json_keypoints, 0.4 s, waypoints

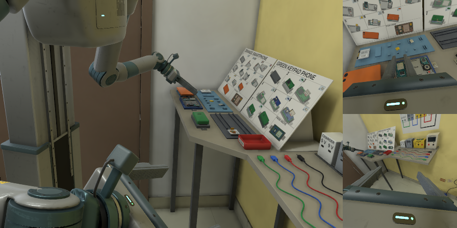R 408 -355 165, 41 85 -34, 77 -52 -36, 128. L 240 756 62, 77 24 -60, 28 -96 -2, 27. Base. Camera 478 -790 470, -21 92 -33, 97 24 4
{"right": {"points": [358.5, -456.3, 205.9, 350.4, -316.3, 191.9, 464.7, -393.3, 138.0]}, "left": {"points": [147.4, 727.4, 133.3, 246.2, 733.3, 61.5, 232.9, 778.4, 62.3]}, "base": [0.0, 0.0, 0.000]}

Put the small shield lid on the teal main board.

{"right": {"points": [358.6, -455.5, 206.0, 350.5, -315.5, 191.9, 464.9, -392.5, 138.1]}, "left": {"points": [204.9, 755.1, 141.8, 290.9, 720.5, 62.1, 299.7, 766.6, 65.4]}, "base": [-0.1, -0.2, 0.000]}
